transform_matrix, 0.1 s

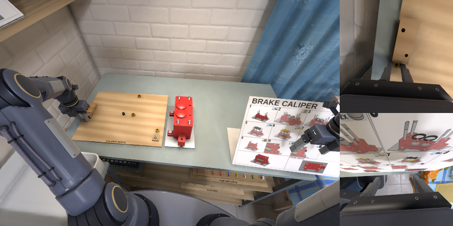R 382 -419 967, 0 1 -100, 12 -99 -1, 92. L 415 545 844, 0 0 -100, 24 -97 0, 25. Base. Head 12 50. Camera 47 16 1461, 62 13 -77, 20 -98 0
right matrix: 0.992 0.124 0.000 0.382 0.124 -0.992 0.006 -0.419 0.001 -0.006 -1.000 0.967; gripper: 0.092
left matrix: 0.971 0.238 -0.001 0.415 0.238 -0.971 -0.005 0.545 -0.002 0.005 -1.000 0.844; gripper: 0.025
base: 0.000 0.000 0.000
head: 0.203 0.878

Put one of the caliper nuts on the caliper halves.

right matrix: 0.992 0.124 0.000 0.382 0.124 -0.992 0.006 -0.420 0.001 -0.006 -1.000 0.967
left matrix: 0.971 0.238 0.000 0.415 0.238 -0.971 -0.005 0.545 -0.002 0.004 -1.000 0.844; gripper: 0.000
